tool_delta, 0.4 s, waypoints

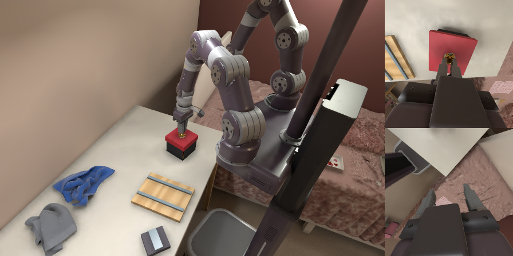R 227 641 1081, 0 100 -1, -51 1 86, 70. L 18 773 919, 0 100 0, 60 0 80, 12. Base. Camera 1676, 6 63 77, 100 -9 0

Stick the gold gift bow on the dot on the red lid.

R500499499500500500500 L478413450500500500558 B500500500
